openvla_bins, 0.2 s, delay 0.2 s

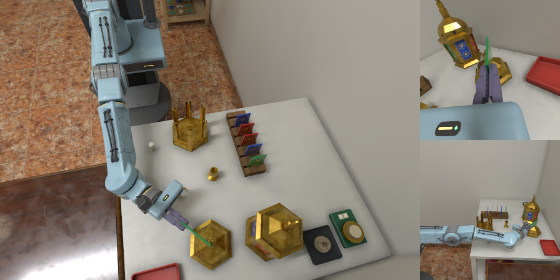R -71 212 576, 82 53 -23, -57 71 -41, 3. Camera 707, 5 -48 -88

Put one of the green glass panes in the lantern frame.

133 122 132 129 123 119 0
